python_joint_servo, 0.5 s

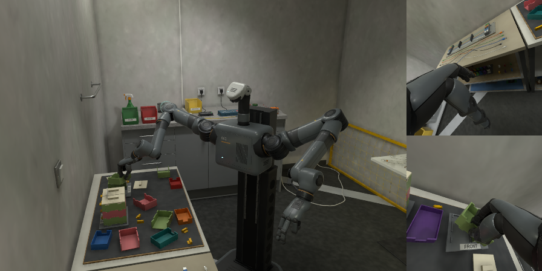R joints 63 108 -86 128 46 -75 116, 487 -492 948, 5 -11 -99, 41 -90 12, 0, tips 17 40 122, 24 55 124, 6 53 124, -14 43 57. L joints 51 136 -74 134 101 -23 10, 421 467 976, 0 0 -100, -100 9 0, 96, tips 17 13 122, 29 -106 123, 6 -107 125, -13 -40 67. Torso joints 622. Base. Camera 1412 898 1681, -72 -63 -29, -65 76 -1
right.servo_j([1.101, 1.888, -1.503, 2.236, 0.801, -1.316, 2.028])
right.gripper.move(0.000)
right.move_thumb(0.017, 0.040, 0.122)
right.move_index(0.024, 0.055, 0.124)
right.move_middle(0.006, 0.053, 0.124)
right.move_ring(-0.014, 0.043, 0.057)
left.servo_j([0.882, 2.366, -1.285, 2.340, 1.766, -0.402, 0.181])
left.gripper.move(0.096)
left.move_thumb(0.017, 0.013, 0.122)
left.move_index(0.029, -0.106, 0.123)
left.move_middle(0.006, -0.107, 0.125)
left.move_ring(-0.013, -0.040, 0.067)
torso.move(0.622)
base.move(0.000, 0.000, 0.000)

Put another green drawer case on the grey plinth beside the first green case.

right.servo_j([1.141, 1.658, -1.453, 2.048, 0.964, -1.639, 2.257])
right.move_thumb(0.021, 0.067, 0.109)
right.move_index(0.023, 0.037, 0.116)
right.move_middle(0.006, 0.038, 0.116)
right.move_ring(-0.013, 0.043, 0.057)
left.servo_j([0.882, 2.366, -1.285, 2.339, 1.767, -0.402, 0.179])
